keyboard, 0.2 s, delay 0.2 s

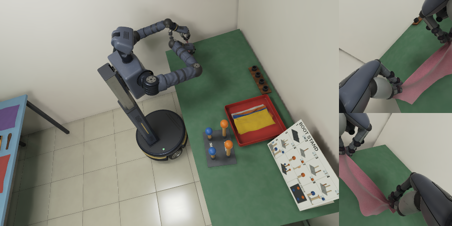R -102 1337 1365, 14 99 3, 91 -14 39, 0, tips 13 37 124, 24 45 124, 6 50 123, -10 43 56, -22 42 51. L -132 1337 1538, 14 99 2, -99 14 6, 0, tips 15 -37 126, 24 -49 125, 9 -50 127, -10 -43 56, -22 -42 51. Base. Camera 1489, -18 84 51, 98 21 0

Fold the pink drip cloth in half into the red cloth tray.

R> a1 r2 w1 L> a1 r1 w1
